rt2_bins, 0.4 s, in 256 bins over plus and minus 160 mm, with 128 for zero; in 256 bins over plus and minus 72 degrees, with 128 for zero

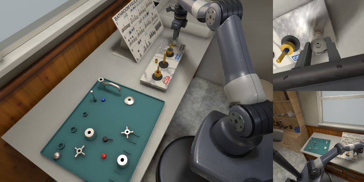R 501 -477 111, 1 0 -100, 0 -100 0, 33. Base. Camera 250 404 749, 31 -50 -81, -86 -51 -2

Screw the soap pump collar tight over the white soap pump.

0 128 129 127 128 128 128 254 128 128 128
